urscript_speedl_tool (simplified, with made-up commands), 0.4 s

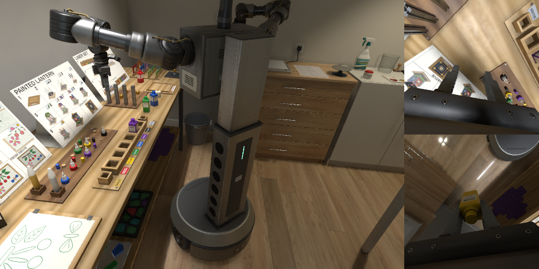R 252 442 1699, 0 100 0, -66 0 -75, 35. L -469 494 1184, 0 100 0, 53 0 -85, 50. Base. Camera 668, 3 54 84, 100 -5 0

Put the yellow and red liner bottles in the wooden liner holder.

right: speedl(in_tool([0.000, 0.000, 0.000, 0.00, 0.00, 0.00]), a=5)
right: rq_move(199)
left: speedl(in_tool([-0.001, 0.000, 0.001, 0.00, 0.00, 0.00]), a=5)
left: rq_move(138)
set_base([0.028, -0.004, -0.631])
